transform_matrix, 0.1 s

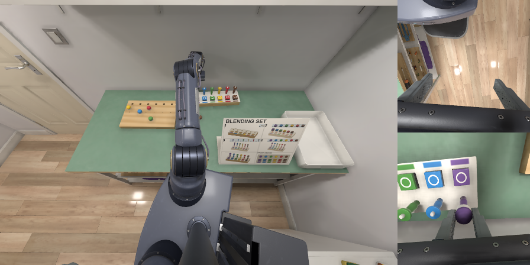R 204 -813 915, 3 -7 -100, 95 31 0, 29. L 278 208 1109, 0 0 -100, 0 100 0, 110. Base. Head -75 60. Camera -12 -66 1588, 13 -48 -87, -97 -26 0
right matrix: -0.309 0.951 0.025 0.204 0.948 0.310 -0.069 -0.813 -0.073 0.003 -0.997 0.915; gripper: 0.029
left matrix: -1.000 0.000 -0.001 0.278 0.000 1.000 0.000 0.208 0.001 0.000 -1.000 1.109; gripper: 0.110
base: 0.000 0.000 0.000
head: -1.309 1.045

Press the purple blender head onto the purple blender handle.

right matrix: -0.309 0.951 0.025 0.204 0.948 0.310 -0.067 -0.813 -0.072 0.003 -0.997 0.913; gripper: 0.043
left matrix: -1.000 0.000 -0.001 0.278 0.000 1.000 -0.001 0.208 0.001 -0.001 -1.000 1.109
